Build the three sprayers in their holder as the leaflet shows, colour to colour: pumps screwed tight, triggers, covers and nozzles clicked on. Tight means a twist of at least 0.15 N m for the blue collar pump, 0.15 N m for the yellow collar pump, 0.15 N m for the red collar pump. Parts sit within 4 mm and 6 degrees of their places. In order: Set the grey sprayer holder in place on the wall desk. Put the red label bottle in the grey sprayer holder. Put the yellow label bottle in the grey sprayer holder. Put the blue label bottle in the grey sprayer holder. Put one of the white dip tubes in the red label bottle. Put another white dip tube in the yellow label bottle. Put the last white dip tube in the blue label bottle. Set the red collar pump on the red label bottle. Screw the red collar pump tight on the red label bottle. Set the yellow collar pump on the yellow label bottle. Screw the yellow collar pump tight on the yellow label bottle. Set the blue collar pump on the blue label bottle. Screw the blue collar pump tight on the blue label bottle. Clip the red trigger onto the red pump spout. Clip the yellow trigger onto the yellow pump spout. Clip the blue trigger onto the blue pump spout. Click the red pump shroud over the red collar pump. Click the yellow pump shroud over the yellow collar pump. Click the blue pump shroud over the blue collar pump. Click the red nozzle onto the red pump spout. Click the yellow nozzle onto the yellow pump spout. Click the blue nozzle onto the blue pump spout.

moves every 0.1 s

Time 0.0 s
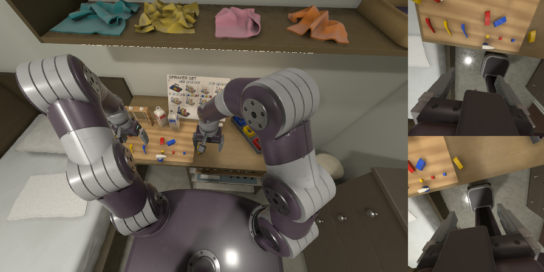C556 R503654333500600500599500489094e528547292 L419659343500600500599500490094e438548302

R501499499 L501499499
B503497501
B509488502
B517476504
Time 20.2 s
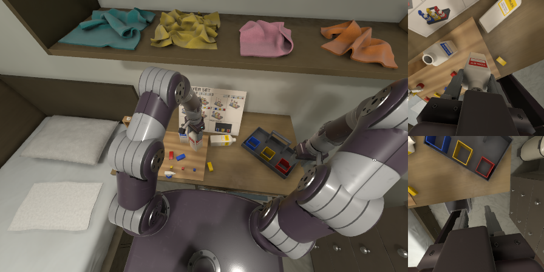C556 R600660317500600500599500490040e574546286 L488677364501600500569500428055e473565322

B499455500
B499449500
B500443499
B500439499
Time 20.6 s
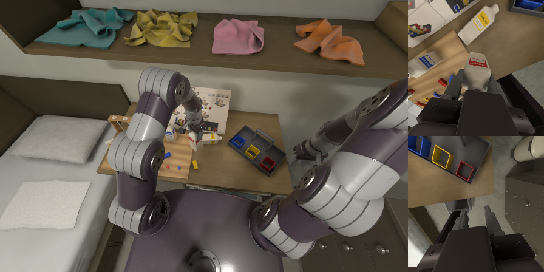C556 R599660317500600500599500490040e572546286 L487677364500600500569500428055e471565323

B499436500
B499434500
B500434500
B500436499
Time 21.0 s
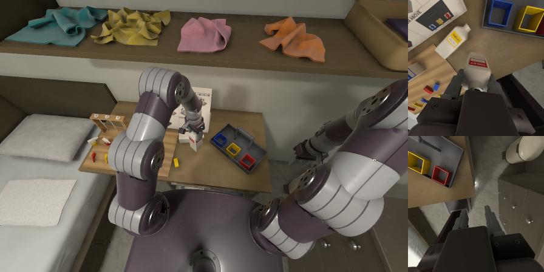C556 R599660317499600500599501490040e570546287 L486677364500600501569500428055e470565323

B499439499
B499443500
B500449500
B500456500
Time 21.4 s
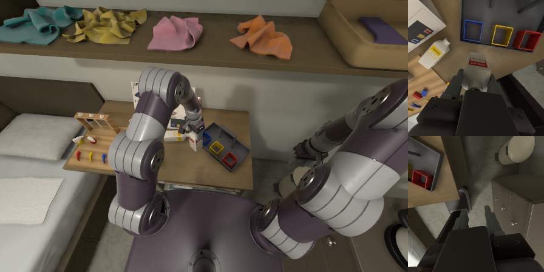C556 R598660317499600500599501490040e571546286 L486677364500600501569500428055e470565323

B500464500
B500472500
B500481500
B500491500
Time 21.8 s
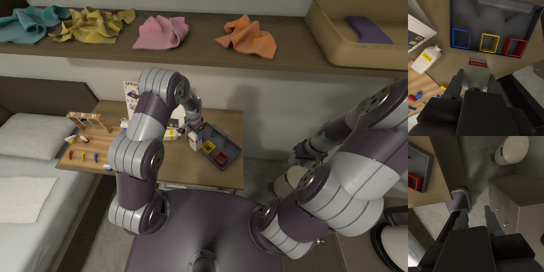C556 R598661317499600500599501490040e572546286 L486677364500600500569500428055e471565322

hold
hold
hold
hold
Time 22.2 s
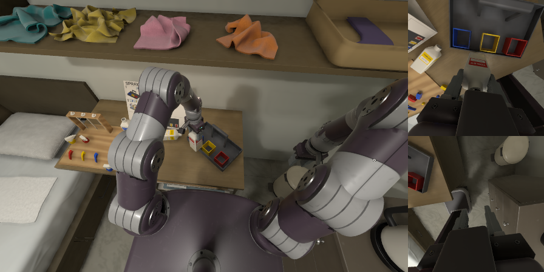C556 R599660317500600500599500490040e575546286 L487677364501600500569500428055e474565322

hold
hold
hold
hold
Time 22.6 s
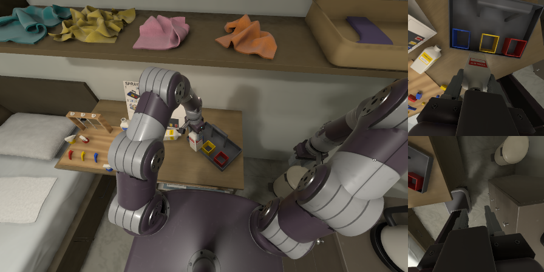C556 R599660317499600500599501490040e574546286 L487677364500600500569500428055e473565322

L513497493
L529495487500499500500
L541492481
L549489478500499500500
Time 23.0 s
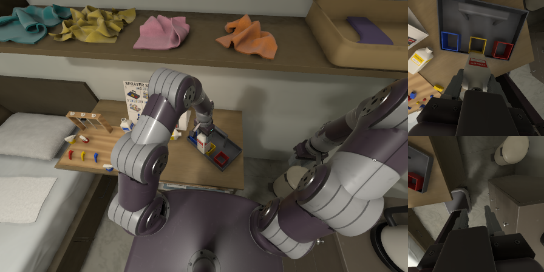C556 R599660317499600500599501490040e574546286 L501675358500600501570501429055e480564319

L551488477
L549491478499499499500
L540498482
L529505487
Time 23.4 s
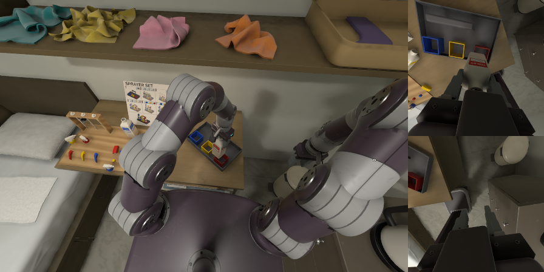C556 R599660317499600500599501490040e574546286 L521673350499600500571501430055e491564313

L517510491500499499500
L508512495
L502509498
L499505499
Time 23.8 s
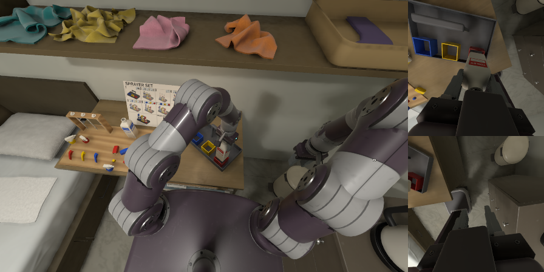C556 R599660317499600500599501490040e574546286 L525677349500600500572500430055e495567313

L499502499
hold
L499499499
hold
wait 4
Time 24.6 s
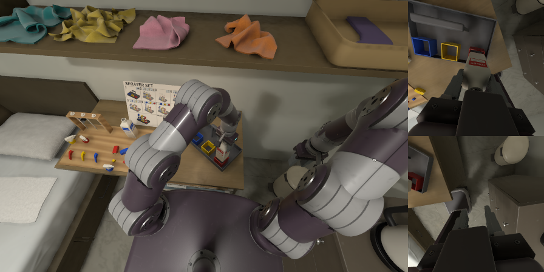C556 R599660317499600500599501490040e574546286 L524678349500600500572500430055e495568313

L499504501
L499510502
L499511501
L499508500500500500500
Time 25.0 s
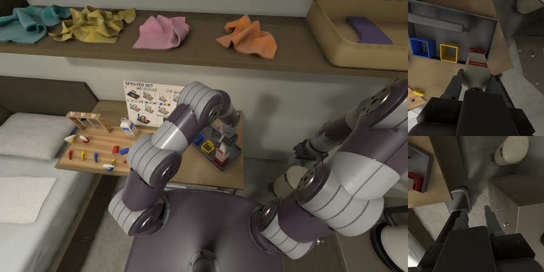C556 R599660317499600500599501490040e574546286 L525681349500600500572500430055e496571315

L499507499
L499507499
L499506499
L499504499
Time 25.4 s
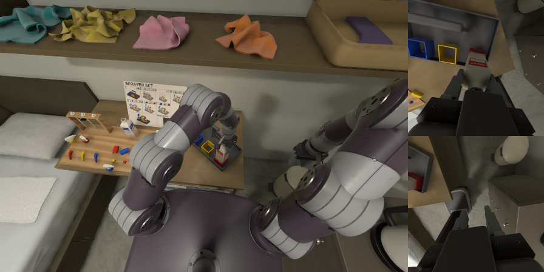C556 R599660317499600500599501490040e574546286 L525685349500600500572500430055e497573316

L499503499
hold
hold
hold
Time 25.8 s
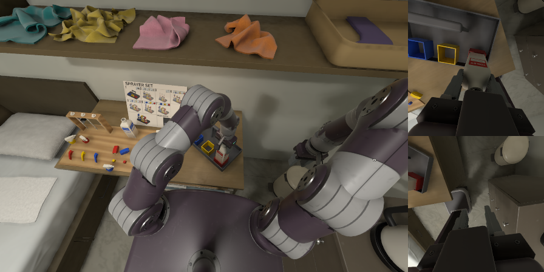C556 R599660317499600500599501490040e574546286 L525686349500600500572500430055e497574316

L498507499
L499516499
L499521500
L499521499
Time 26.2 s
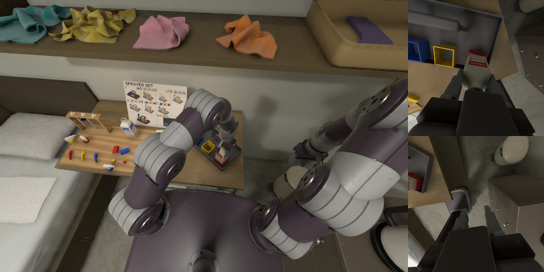C556 R599660317499600500599501490040e574546286 L524694350500600500572500430055e499578318

L499516499
L499510499
L499505499
L499502499
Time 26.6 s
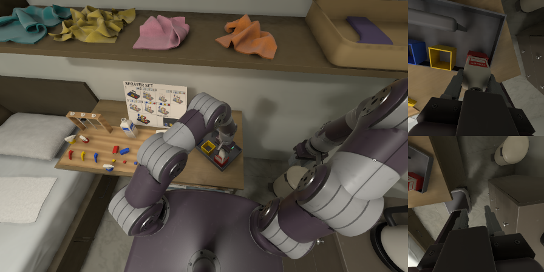C556 R599660317499600500599501490040e574546286 L524698349500600500572500430055e500583319

L499501499
hold
hold
L499499500
hold
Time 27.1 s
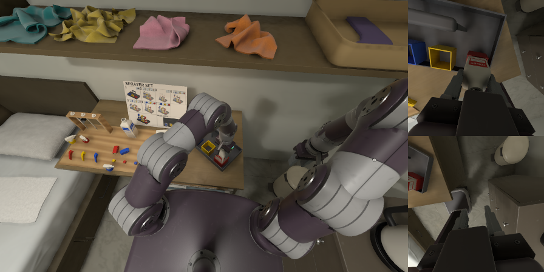C556 R599660317499600500599501490040e574546286 L525698350500600500572500430055e500583319

hold
hold
L499499499501500500520
hold
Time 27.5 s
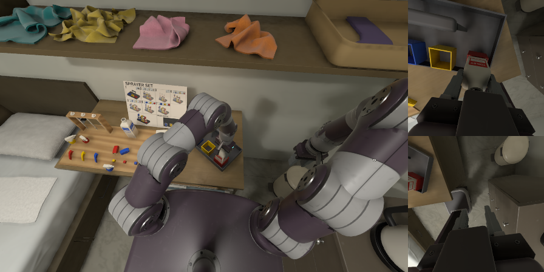C556 R599660317499600500599501490040e574546286 L525698350500600500572500430070e500583319

hold
hold
L499494499
L499479499499500500500
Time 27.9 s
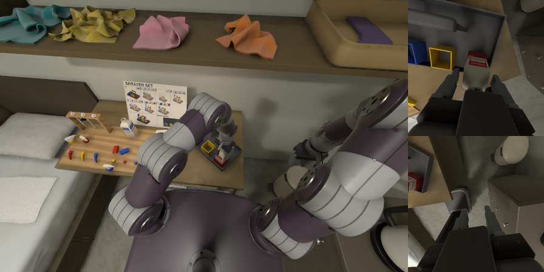C556 R599660317499600500599501490040e574546286 L524698349500600500572501430075e500582319

L498467499
L497464499500501500500
L493468502500502500507
L482478508500504500500
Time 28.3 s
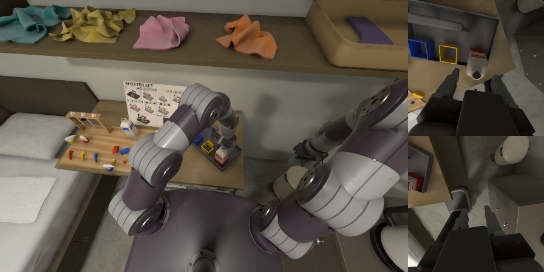C556 R599660317499600500599501490040e574546286 L523683350500600500570500429082e496571315

L469488515500507500500
L455496521499510500500
L445502525499511500500
L441505527500512500500
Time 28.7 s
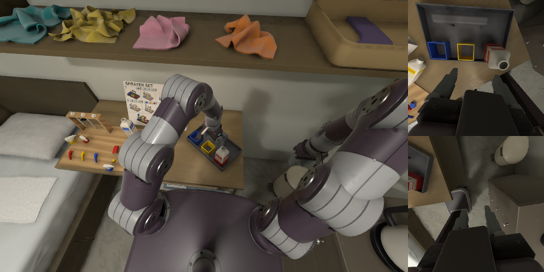C556 R599660317499600500599501490040e574546286 L505681359501600499560499420082e484569320

L441508528501512501500
L441510528501512501500
L441512527501512500500
L442513528501512500500
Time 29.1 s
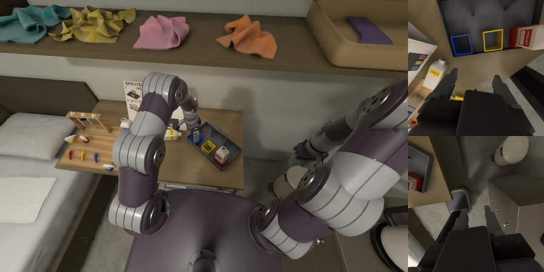C556 R599660317499600500599501490040e574546286 L479685371501600499544499410082e469573329

L442515528501512501500
L442517528501512501500
L442518528501512501500
L443520527501512501500
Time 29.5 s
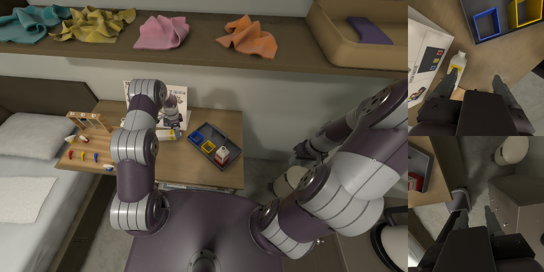C556 R599660317499600500599501490040e575546286 L454693383501600499527499404082e454584336

L446522526501512501500
L451524523502511500500
L462524518502509500500
L477520511501506501500
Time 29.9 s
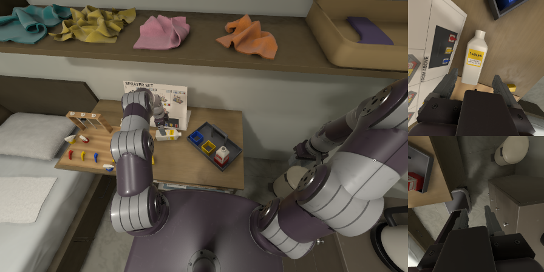C556 R599660317499600500599501490040e575546286 L435702392501600499512499401082e442600341

L490514505501504501500
L498507501
L500502500
L500501499
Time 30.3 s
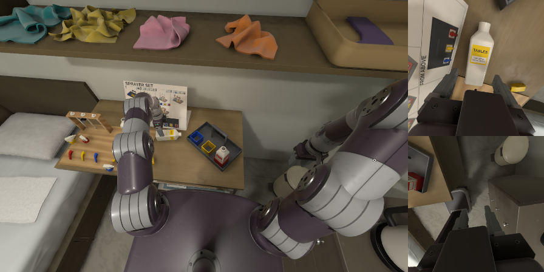C556 R599660317499600500599501490040e575546286 L430707394501600499507499400082e441606341

hold
hold
hold
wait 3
L501499499
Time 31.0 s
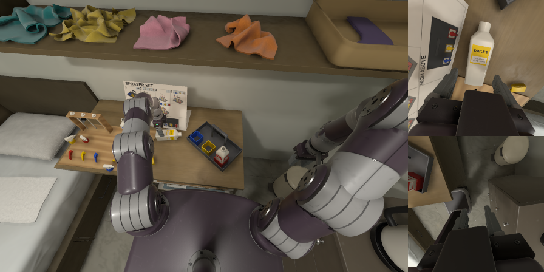C556 R599660317499600500599501490040e575546286 L431708394500600500507500400082e441606341

hold
hold
L499507498
L499516498
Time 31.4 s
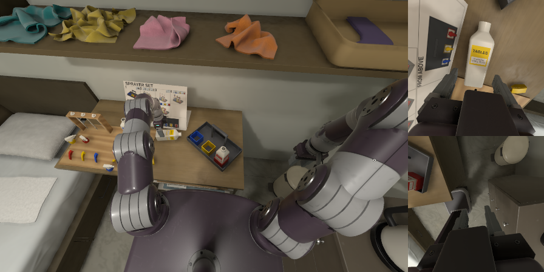C556 R599660317499600500599501490040e575546286 L431710394500600500507500400082e441607341

L499523498501499501500
L499527498
L500525499
L500519499
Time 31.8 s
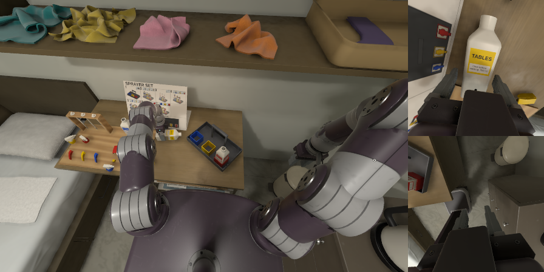C556 R599660317499600500599501490040e575546286 L430721393500600500508500400082e441617342

L500512499
L499506499
hold
hold
hold
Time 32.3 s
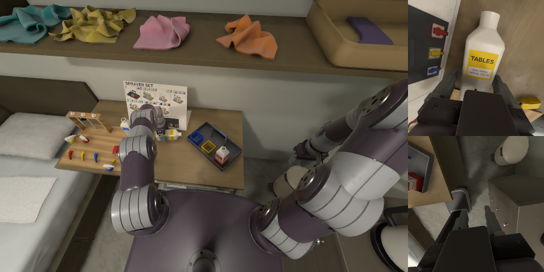C556 R599660317499600500599501490040e575546286 L430724393500600500508500400082e441621341

L500499499500500500460
L500499499500500500460
L500499499500500500460
L500499499500500500490
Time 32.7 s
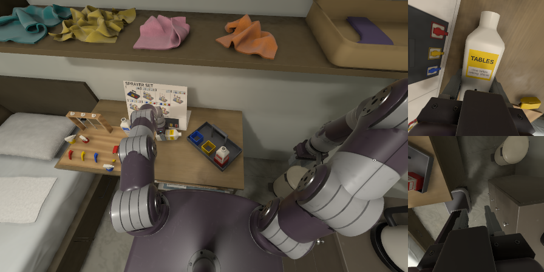C556 R599660317499600500599501490040e575546286 L430724393500600500508500400060e441621341

R494497502501503502540 L500493499500500500490
R484493507501509505500 L501481499500500500490
R472489513502515508500 L505470497501501498500
R463486518503520511500 L513465493501503493500
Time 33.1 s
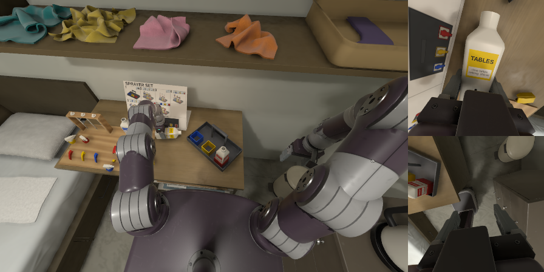C556 R592658320493600502597507477080e572545285 L431717393500600501507501400060e441613341

R458484520502522513500 L524461489501504489500
R457483521501523514500 L535457484501504487500
R457483521500523514500 L543456481501505485500
R457483521499522515500 L546458479502505485500
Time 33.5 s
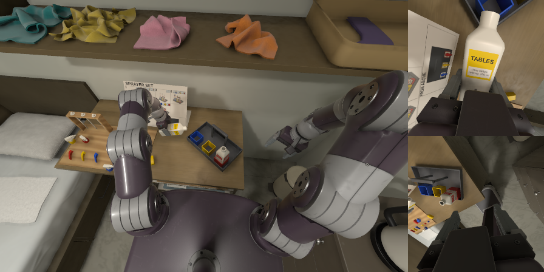C556 R576652328478597508583523450080e566543285 L443702389515599504502504400060e443592338

R457483521499522516500 L547459478502505485500
R457482522498522516500 L548460478503505484500
R457482522496521517500 L548460478503505484500
R457482521496521517500 L549461478503505484500
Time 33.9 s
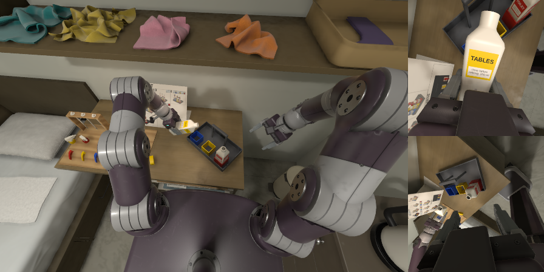C556 R554644339459590514552536422080e562542286 L466682379539592507495510401060e449575330

R457482521495521517500 L549461478504505484500
R457481521494520518500 L548460478504505485500
R458481521493519518500 L548459478504505485500
R458481521492518518500 L548459478505505485500
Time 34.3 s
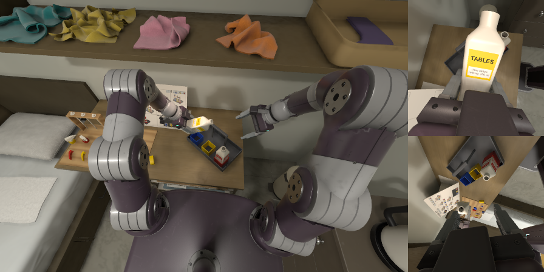C556 R538637347445581520521537409080e558542289 L485667371556582510492517402060e455564320

R462483519492516517500e496502505 L542463481504504486500e511481484
R470486515494513514500e494503507 L533469485503504488500
R479491510496508510500e496502506 L523479490502503492500
R489495505498504505500e498502503 L512489494501501496500
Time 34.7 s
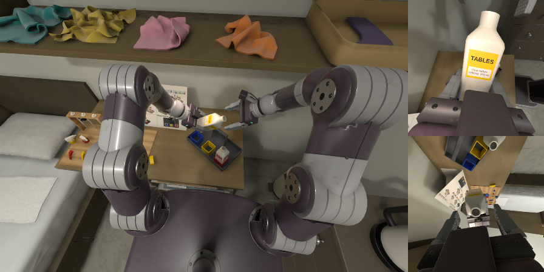C556 R522631355433570525492527404080e555544292 L502652364570570511490525404060e459558314

R496497502499502502500e499501501 L504495497501500498500
Re500500501 L501497498
hold
hold
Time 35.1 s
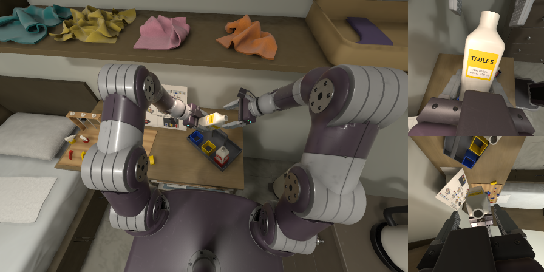C556 R521630356432569525490525404080e554544292 L504651363572569512490526404060e459557313

hold
hold
R493506499501500501500
R486513500
R484516502501500501500
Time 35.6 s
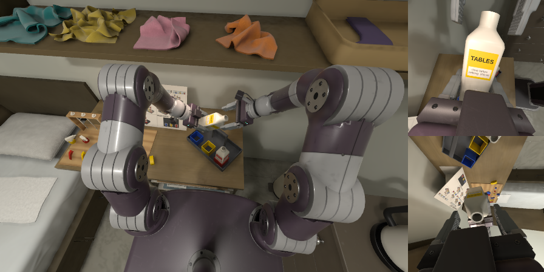C556 R518633356431568526490526404080e553545294 L504651363572569512490526404060e459557313

R485514504
R490509502
R495505500
hold
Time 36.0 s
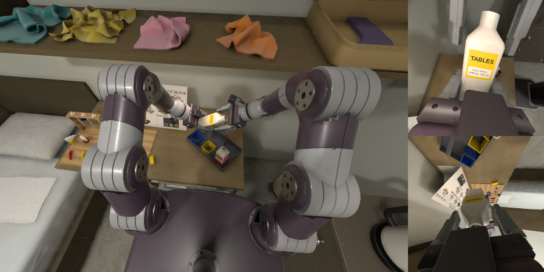C556 R513638358431567526490527404080e552548297 L504651363572569511490526404060e459557313

R499499499
hold
R500499499500500500460
R500500499500500500460
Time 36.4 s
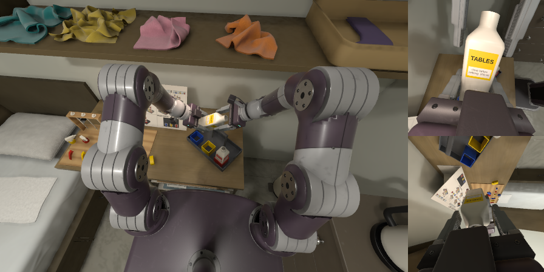C556 R513638358431567526490527404059e551548297 L504651363572569511490526404060e459557313

R500499499500500500460
R500499499500500500490 L500499499500500499500
R500499499500500500490
R500499498500500500490
hold
